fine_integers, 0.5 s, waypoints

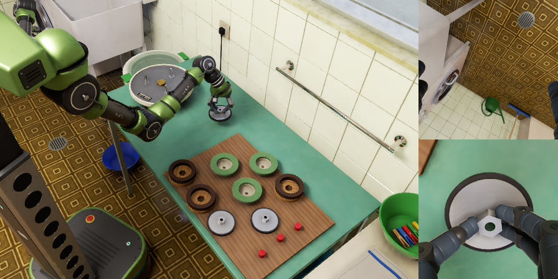R 656 -362 899, 0 0 -100, -31 95 0, 16, tips 0 -17 144, 12 16 146, -12 18 147. L 532 685 953, 33 34 -88, -94 6 -33, 126, tips 0 75 145, 12 -74 147, -12 -74 147. Base. Camera -372 -949 1981, 58 36 -73, 53 -85 0
65623,-36174,89929,-4916,30990,-39,1648,0,-1688,14432,1152,1553,14612,-1151,1786,14679,53185,68517,95337,-18666,18696,107,12610,0,7518,14543,1151,-7409,14653,-1152,-7409,14653,0,0,0

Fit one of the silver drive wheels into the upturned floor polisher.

75555,-18736,96871,-10767,29451,334,167,0,-575,13955,1152,606,14249,-1152,775,14263,53189,68577,95287,-18675,18703,96,12610,0,7519,14543,1152,-7410,14652,-1151,-7410,14652,3,12,2
